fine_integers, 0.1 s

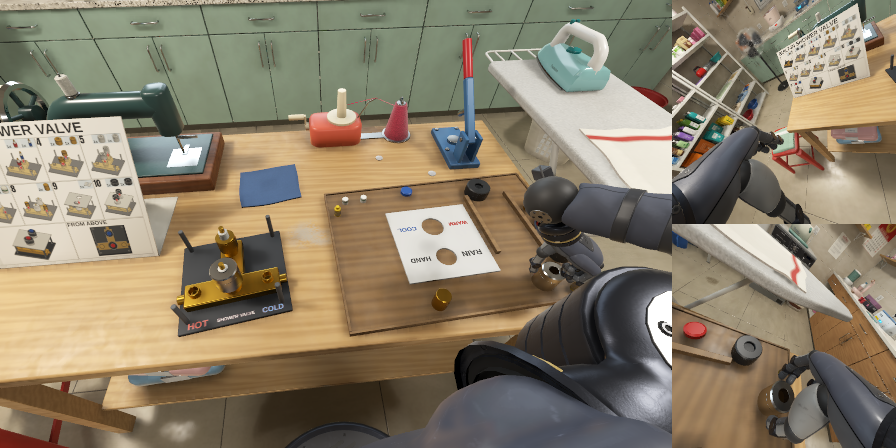R 183 -583 53, 0 0 -100, -68 -74 0, 53, tips 15 13 124, 24 81 126, 6 81 125, -10 40 66, -22 39 59. L 291 466 314, 0 0 -100, -98 -18 0, 96, tips 15 12 123, 21 -106 124, 4 -106 125, -13 -107 122, -28 -104 102. Base. Head -30 50. Camera 117 -39 594, 56 -32 -77, -50 -87 0
18285,-58285,5288,-29245,11419,-30,5256,1485,1309,12434,2401,8052,12551,614,8078,12529,-1001,3995,6609,-2168,3939,5909,29109,46569,31366,24147,-20057,-47,9600,1507,1205,12307,2110,-10567,12423,397,-10621,12530,-1254,-10688,12155,-2814,-10439,10221,0,0,0,-5247,8735

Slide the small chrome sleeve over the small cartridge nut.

18293,-58288,5270,-29243,11423,-49,5005,1481,1559,12434,2402,7793,12550,615,7821,12528,-1005,3988,6609,-2147,3948,5885,29114,46604,31351,24147,-20058,-47,9600,1504,1198,12309,2112,-10566,12424,395,-10619,12530,-1257,-10691,12154,-2816,-10437,10222,1,0,-3,-5242,8735
